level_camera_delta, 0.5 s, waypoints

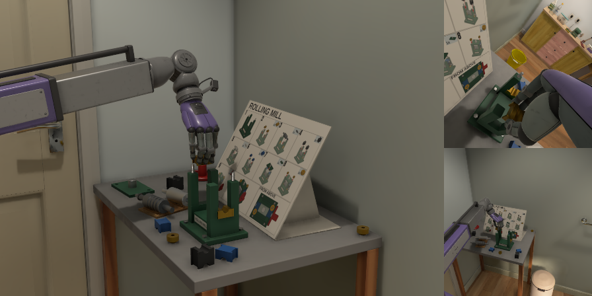R -40 378 1410, -2 100 7, 47 7 -88, 24, tips 15 25 122, 21 64 123, 3 65 122, -12 64 120, -28 61 108. Base. Camera 555, 0 25 97, 100 1 0

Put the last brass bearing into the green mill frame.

R500513499500502500485t500519494i500490497m500497499r501495499l500500500 B500500500
